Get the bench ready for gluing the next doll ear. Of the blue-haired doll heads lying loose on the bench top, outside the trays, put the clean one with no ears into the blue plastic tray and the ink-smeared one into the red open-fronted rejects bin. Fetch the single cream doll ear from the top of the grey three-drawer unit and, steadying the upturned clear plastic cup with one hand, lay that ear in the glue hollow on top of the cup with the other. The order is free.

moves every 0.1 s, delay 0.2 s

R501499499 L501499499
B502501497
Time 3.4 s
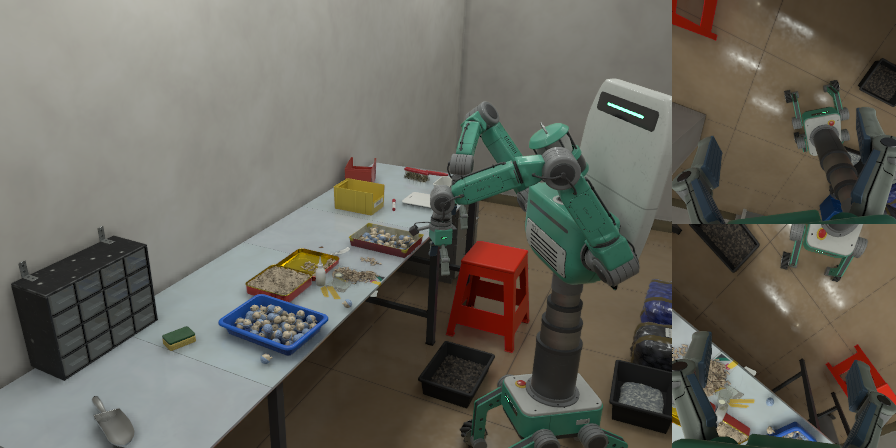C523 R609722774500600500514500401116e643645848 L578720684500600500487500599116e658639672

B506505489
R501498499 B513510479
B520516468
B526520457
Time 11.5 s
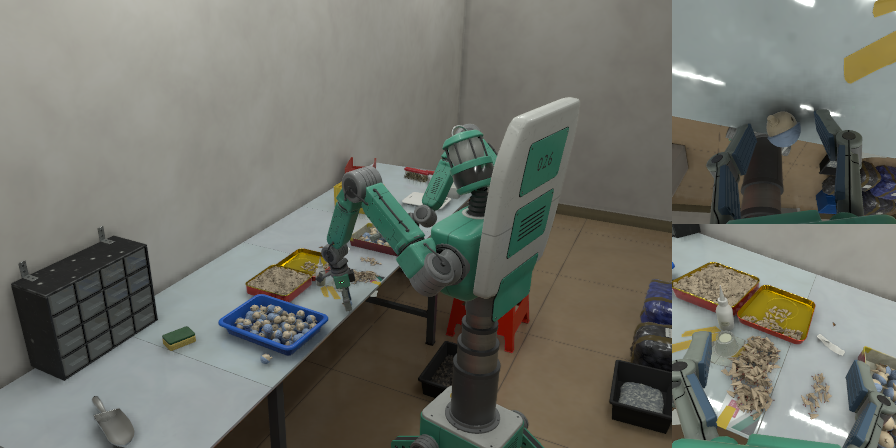C523 R536749815413541526529500596116e628662831 L509792752521598500500500600060e521665718

L500498499501500500465
hold
L501499499
L501499499
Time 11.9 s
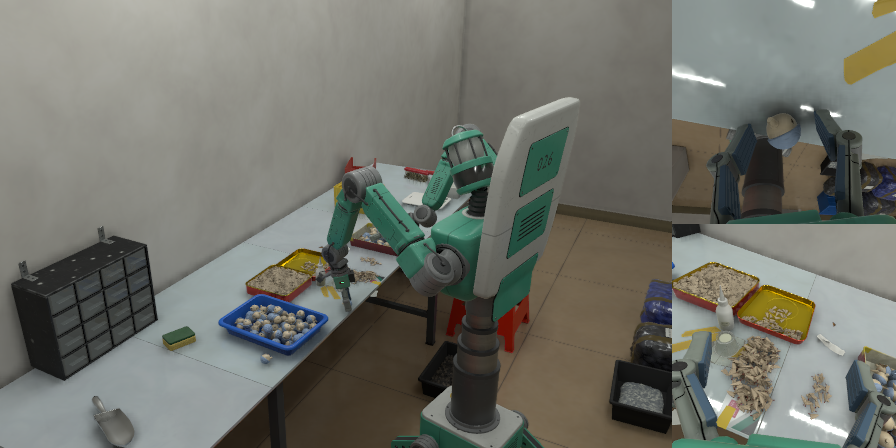C523 R536749815413541526529500596116e628662831 L509792752521598501500499600060e521665717

hold
hold
hold
hold
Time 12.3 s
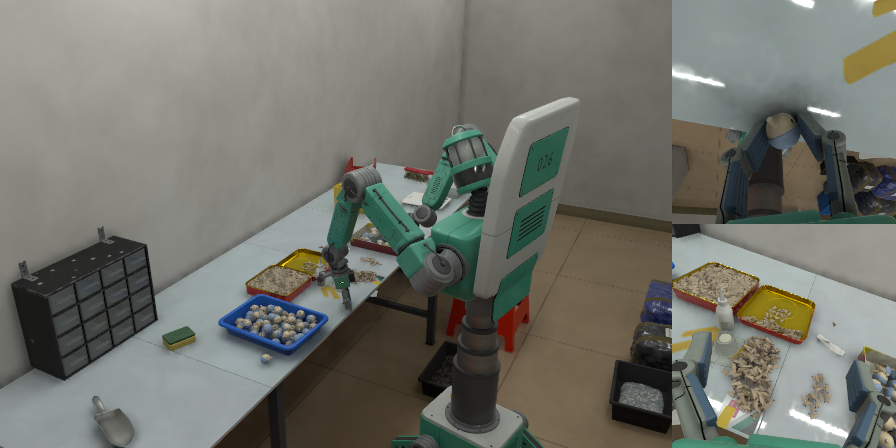C523 R536749815413541526529500596116e628662831 L509792752521598501500499600029e521665717

L500499499500500500495
hold
L501498499
L501495499
L501490499
L500480499
L500471499
L497464497
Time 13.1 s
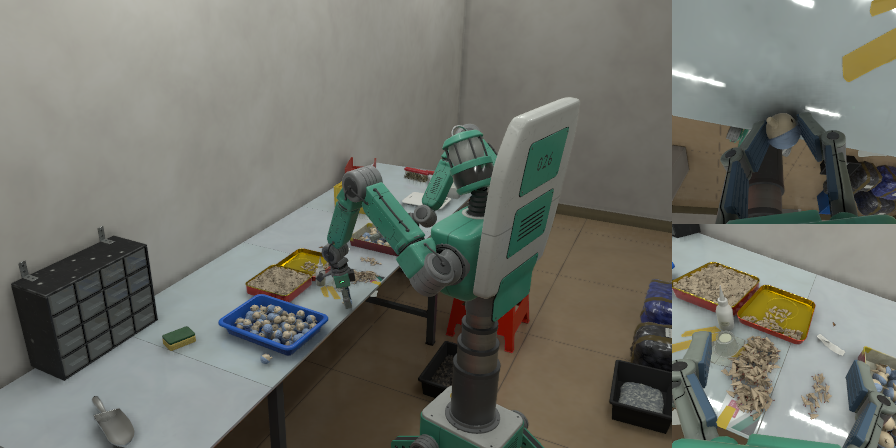C523 R536749815413541526529500596116e628662831 L509791752521598500500500600029e521663717

L492463494500501500500
L482469488500504501500
L472478482500506502500
L462488477500508503500
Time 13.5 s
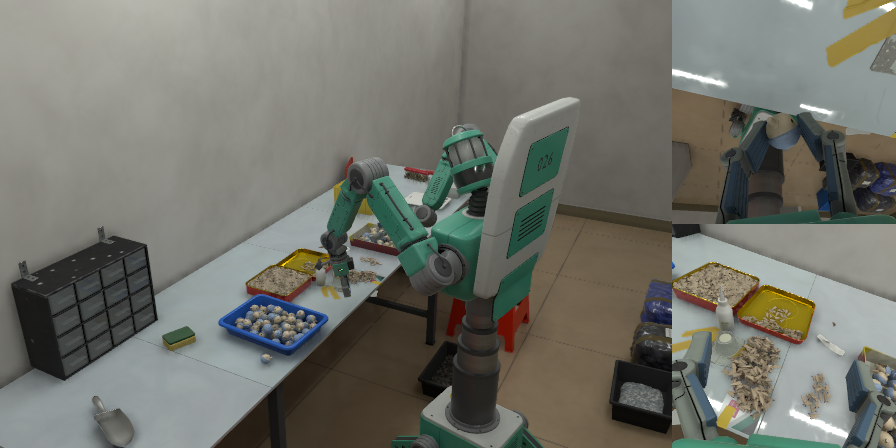C523 R536749815412541526529500596116e628662831 L507778751520598501500499600029e526654711

L456495474501509504500
L454498472501509504500
L454497471501509504500
L454497472501510505500
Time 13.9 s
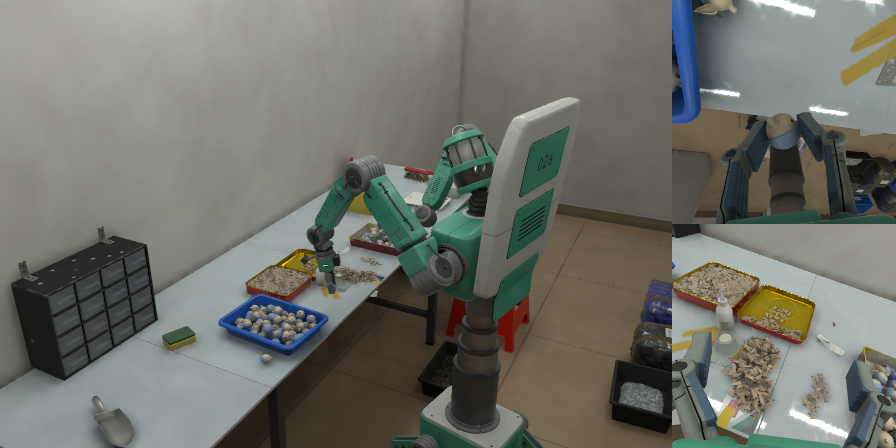C523 R536749815413541526529500596116e628662831 L490772741516599499513498599029e518653702

L454497472501510505500
L454497472500510504500
L454497472500509504500
L455497473501509505500
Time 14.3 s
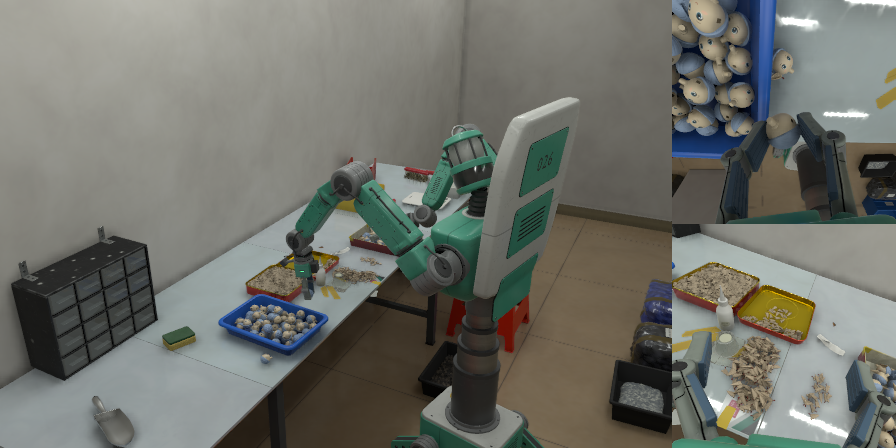C523 R536749815413541526529500596116e628662831 L472771732511599499525498597029e511654695

L455497473501509505500
L456498473501510504500
L458499475501509504500
L466504479500507504500
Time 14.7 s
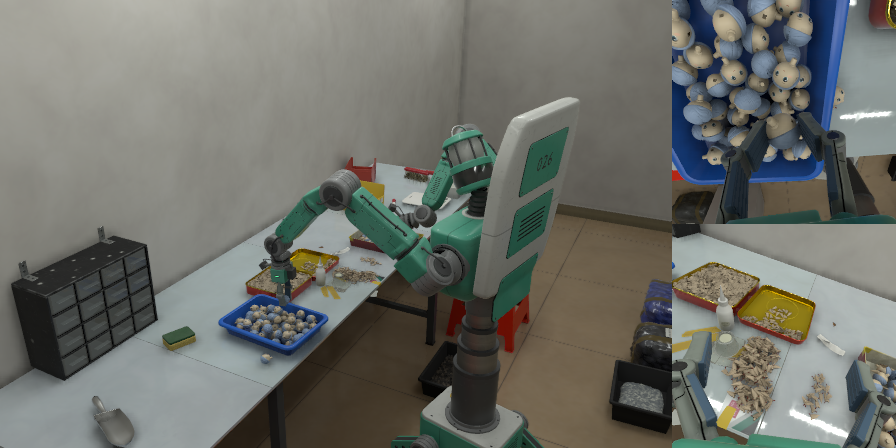C523 R536749815413541526529500596116e628662831 L452770721505600499539499592029e503659687

L475507485500505503500
L487509492500503502500
L495508497
L500504500
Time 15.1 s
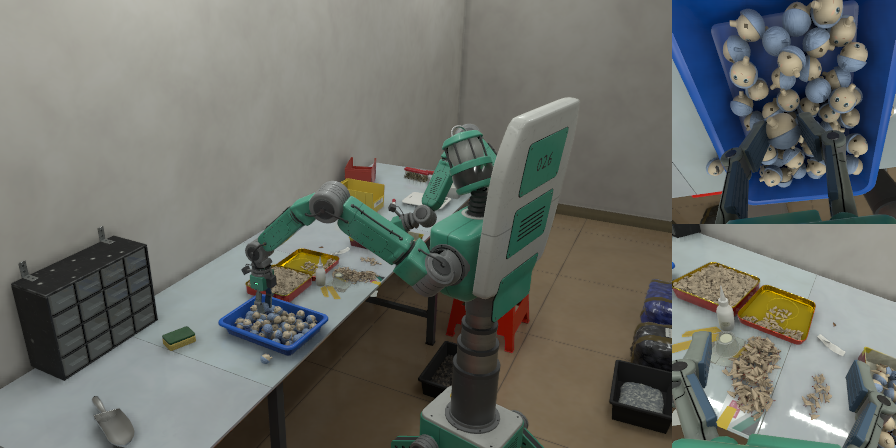C523 R536749815413541526529500596116e628662831 L436773712501600500548500588029e496666681

hold
hold
L502498500
hold
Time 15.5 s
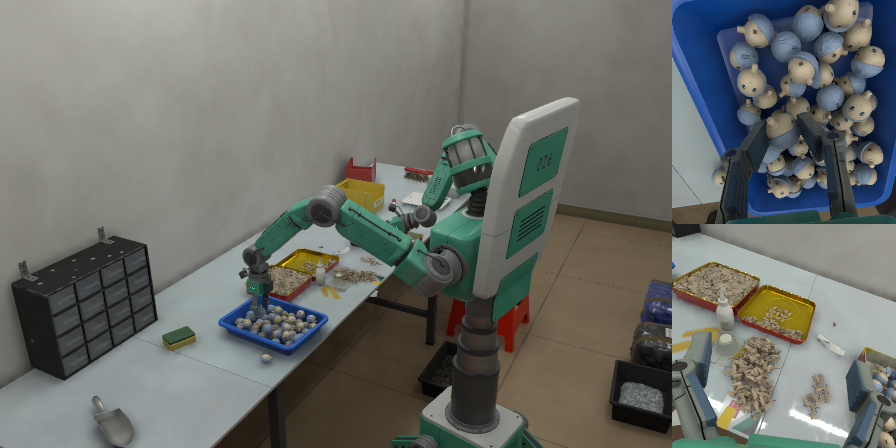C523 R536749815413541526529500596116e628662831 L434775711500600500549500587029e494668681

hold
hold
L502497501
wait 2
L502498500
hold
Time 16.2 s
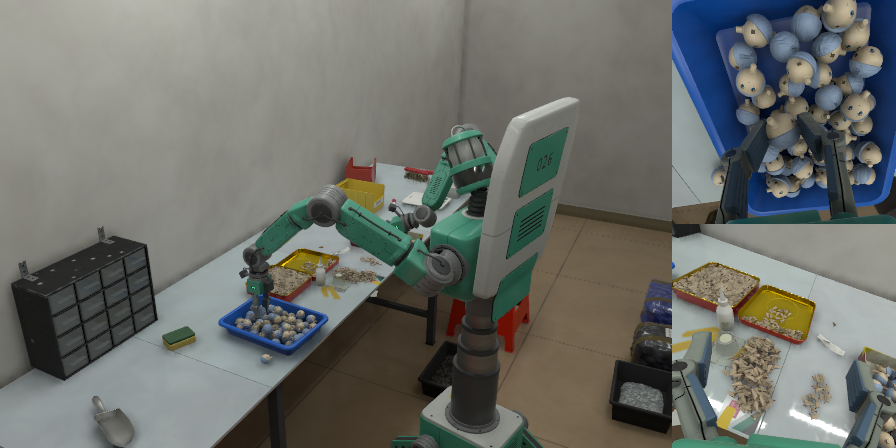C523 R536749815413541526529500596116e628662831 L435775711500600500549500587029e494667681

L502500500
L501503500
L502509499
L502514499
L502516499
L501514499
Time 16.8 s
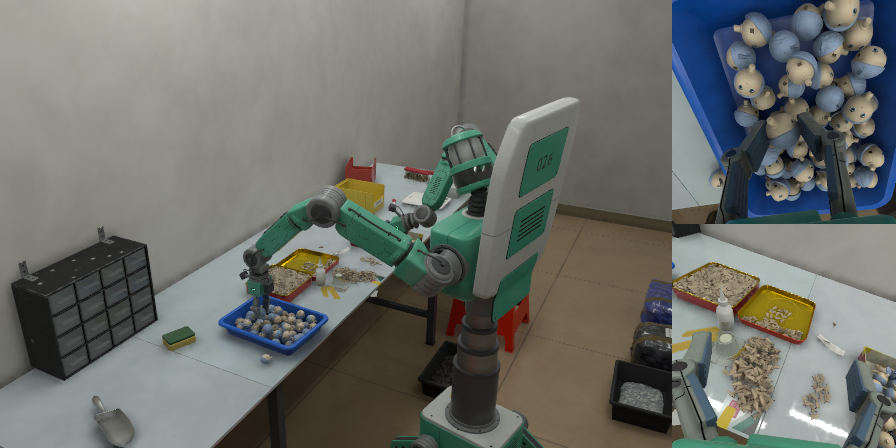C523 R536749815413541526529500596116e628662831 L435777711500600500549500587029e494669681

L501511500
L501507500
L502502500500500501511
L502500500
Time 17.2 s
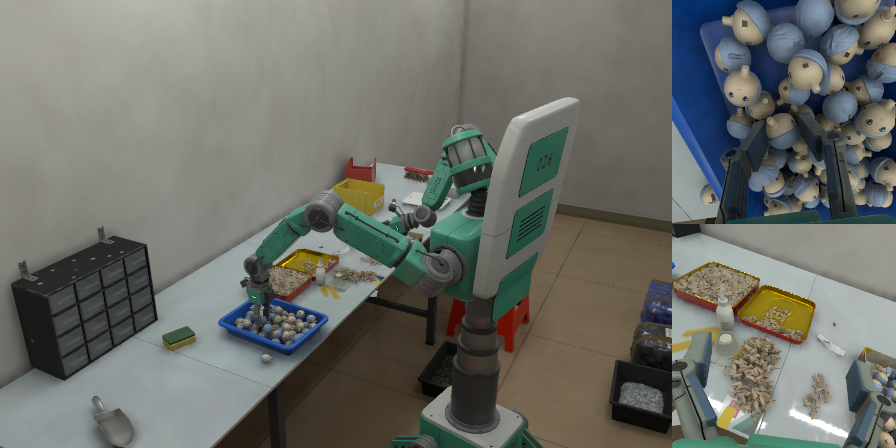C523 R536749815413541526529500596116e628662831 L435784711500600500549500587029e492673682

hold
hold
hold
hold
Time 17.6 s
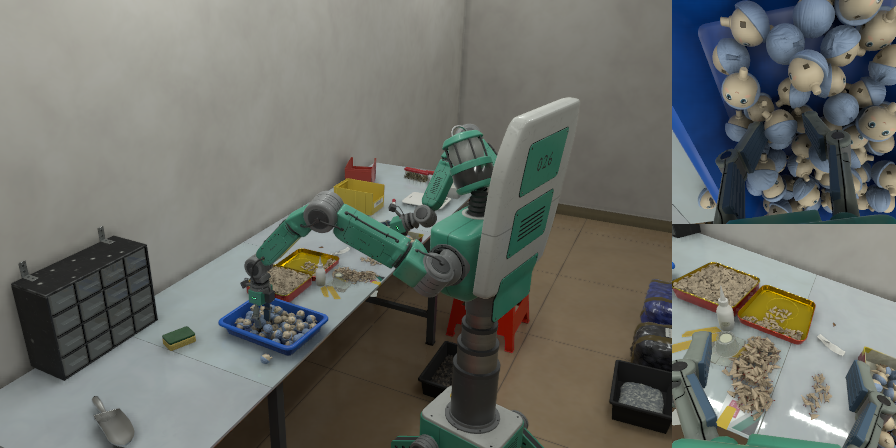C523 R536749815413541526529500596116e628662831 L435785711499600500549500587040e492673682

L502498499
L502494499
L501486499500500500500
L501476499500499500500
